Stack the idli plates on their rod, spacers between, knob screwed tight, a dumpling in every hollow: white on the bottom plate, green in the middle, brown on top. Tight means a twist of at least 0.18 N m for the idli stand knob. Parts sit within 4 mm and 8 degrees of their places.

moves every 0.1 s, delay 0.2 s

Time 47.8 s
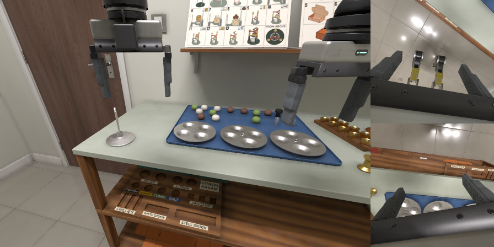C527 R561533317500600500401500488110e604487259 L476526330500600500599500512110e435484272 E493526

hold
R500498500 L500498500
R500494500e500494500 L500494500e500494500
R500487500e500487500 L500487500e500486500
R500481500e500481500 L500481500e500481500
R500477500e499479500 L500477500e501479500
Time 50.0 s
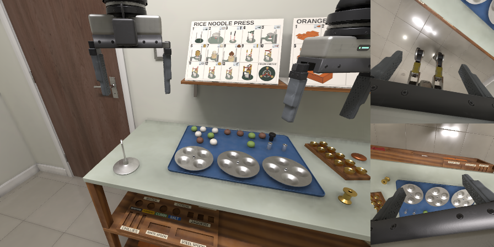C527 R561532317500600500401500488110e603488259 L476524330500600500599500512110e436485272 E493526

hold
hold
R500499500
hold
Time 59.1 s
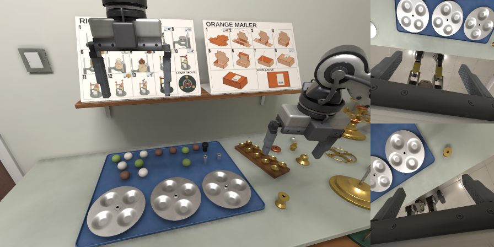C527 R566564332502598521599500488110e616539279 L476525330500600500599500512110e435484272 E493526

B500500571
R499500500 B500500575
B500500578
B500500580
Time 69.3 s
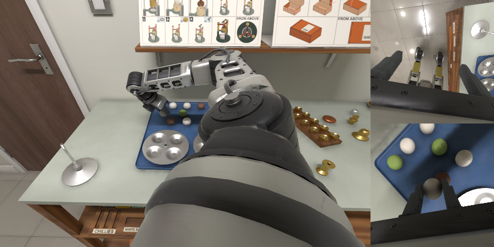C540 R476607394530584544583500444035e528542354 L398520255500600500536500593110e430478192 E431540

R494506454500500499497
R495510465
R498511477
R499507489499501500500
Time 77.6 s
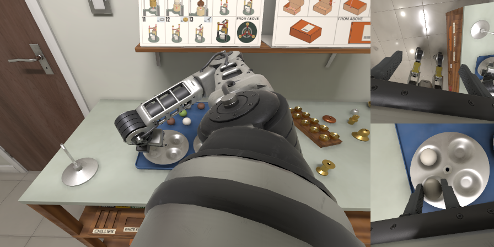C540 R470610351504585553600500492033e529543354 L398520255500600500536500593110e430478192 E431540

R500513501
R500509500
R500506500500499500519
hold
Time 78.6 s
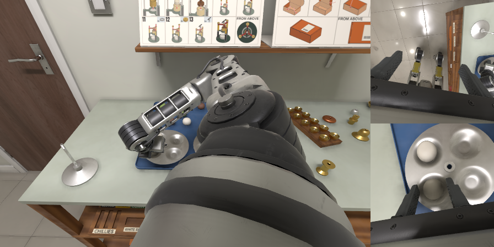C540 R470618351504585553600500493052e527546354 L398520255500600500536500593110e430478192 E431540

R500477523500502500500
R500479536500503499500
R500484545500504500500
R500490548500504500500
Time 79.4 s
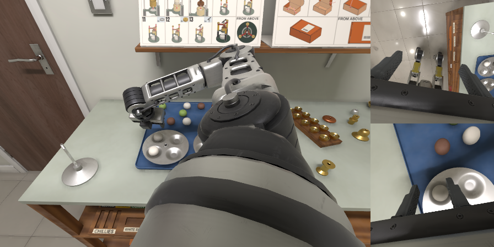C540 R470607376508585552599500485052e534539354 L398520255500600500536500593110e430478192 E431540

R499501549501505500500
R500501549501505500500
R500503549500504501500
R500504549500504501500
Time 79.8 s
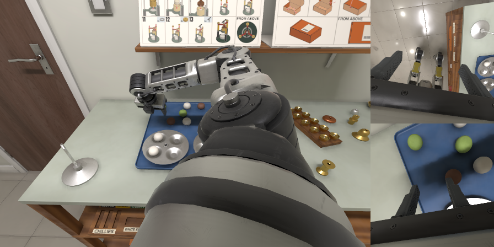C540 R470607398512585551598499479052e531540354 L398520255500600500536500593110e430478192 E431540

R499506547501505500500e471508501
R499508543501505500500
R499509533501504500500
R499511521501503500500
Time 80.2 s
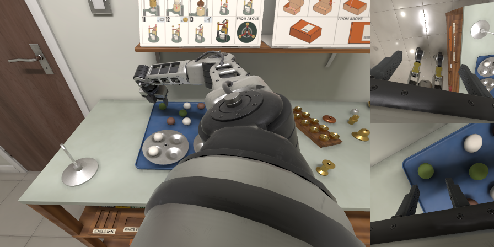C540 R470609419515585550596500472052e521544355 L398520255500600500536500593110e430478192 E431540

R499507510501502500500
hold
hold
hold
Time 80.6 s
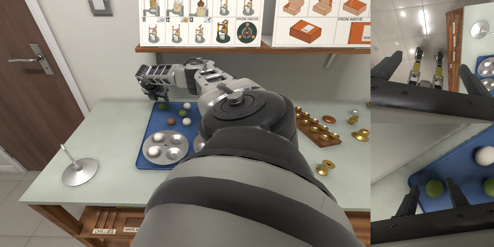C540 R470613429518585549594500467052e511548354 L398520255500600500536500593110e430478192 E431540

R500509500500500500497
R501517500
R500518500
R500514500501500500497
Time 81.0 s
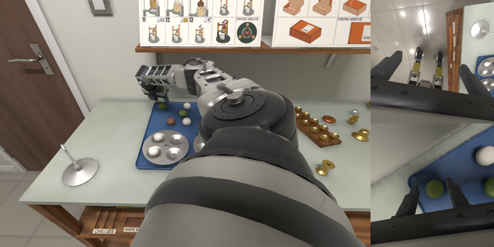C540 R470614429518585550594500467051e511548354 L398520255500600500536500593110e430478192 E431540

R500509500
R500505500500500500497
hold
hold
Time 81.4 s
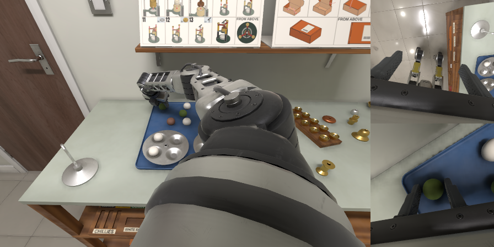C540 R470620429518585550594500467046e509551353 L398520255500600500536500593110e430478192 E431540

R500500500500500500497
hold
R500500500500500500497
hold
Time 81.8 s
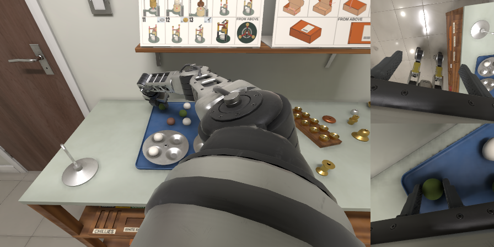C540 R470621429518585550594500467040e508551353 L398520255500600500536500593110e430478192 E431540

hold
R500500500500500500497
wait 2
R500500500500500500497 L495500486
L490500473
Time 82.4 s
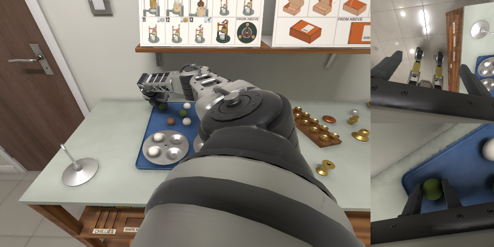C540 R470621429518585550594500467037e508551353 L398520255500600500536500593110e430478192 E431540

L487500467
L488500470
R500500500500500500497 L493500481
hold
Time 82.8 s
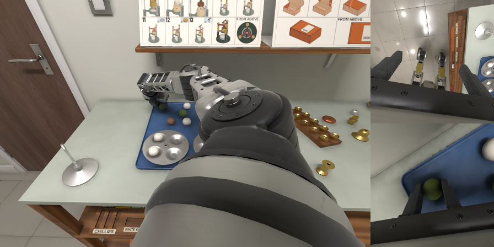C540 R470621429518585550594500467035e508551353 L394520246500600500536500593110e429478184 E431540

L500500500
hold
R500498500
R500489499
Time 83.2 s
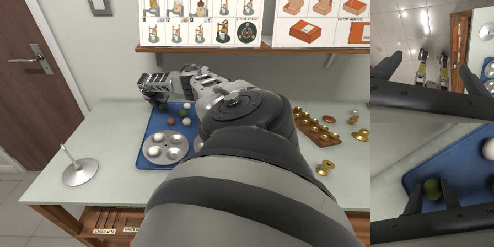C540 R470621429518585550594500467034e508551353 L392520241500600500536500593110e428478179 E431540

R501479495
R502470485
R502466474
R503472462
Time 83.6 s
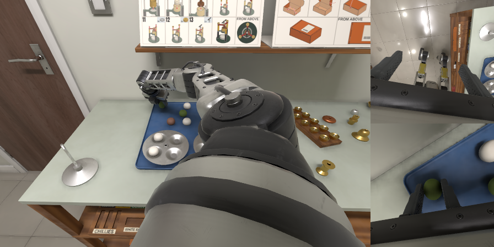C540 R470616428518585550594500467034e511549354 L392520241500600500536500593110e428478179 E431540

R504481454
R505489450
R506495449
R506499448
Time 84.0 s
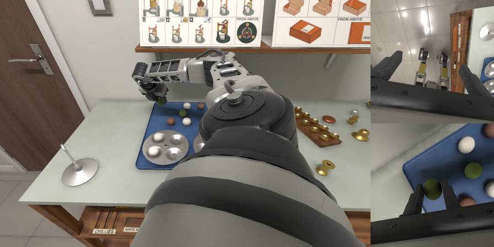C540 R471604413517584551594500467034e525542355 L392520241500600500536500593110e428479179 E431540

R505501448
R505503450
R505506454
R504509464
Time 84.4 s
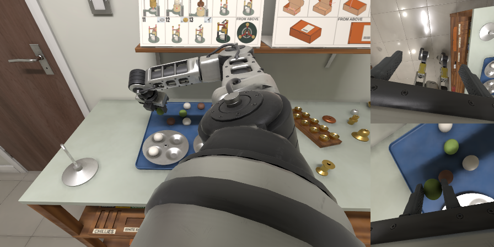C540 R474603391517584551594501467034e534539354 L392520241500600500536500593110e428479179 E431540

R502511476
R501508488
hold
hold
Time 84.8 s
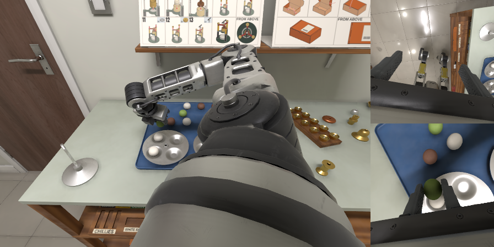C540 R475606376518585551594500467034e535539353 L392520241500600500536500593110e428478179 E431540

hold
B500500496
B500500483
B500500466
R501500501 B500500451
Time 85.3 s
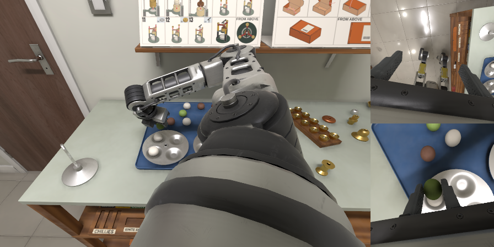C540 R476607375518585550594500466034e535539353 L392520241500600500536500593110e428478179 E431540

L500500502 B500500440
R501500500 B500500434
R501500500 B500500434
R501500500 B500500440
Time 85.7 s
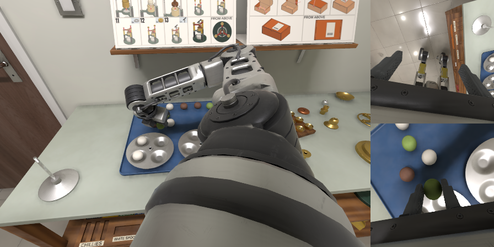C540 R476606375518585550594500466034e535539353 L392520241500600500536500593110e428479180 E431540

B500500451
B500500465
R499500500 L500500499 B500500482
hold
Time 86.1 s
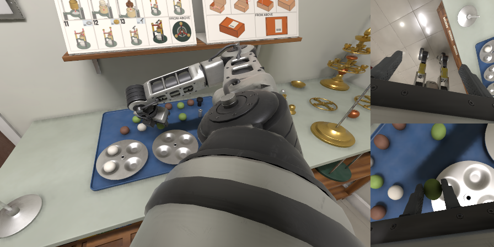C540 R476607375517585550594500467034e535539353 L392520241500600500536500593110e428479180 E431540

R498499499 L500500498
hold
hold
hold
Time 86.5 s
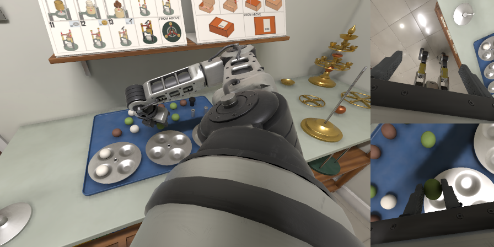C540 R476607375518585550594500467034e535539353 L392520241500600500536500593110e428479180 E431540

E504503
E522516
E548533
E567545
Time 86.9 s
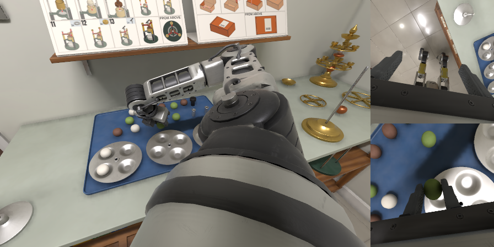C541 R477606375518585550594500466034e536539353 L393520242500600500537500593110e428478180 E432540

E566544
E545530
hold
hold
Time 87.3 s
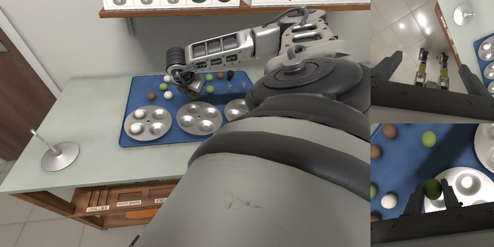C551 R514603378530585544582500443034e566535342 L399516270500600500559500581110e418475202 E446550

hold
hold
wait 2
R499504494
R497508489
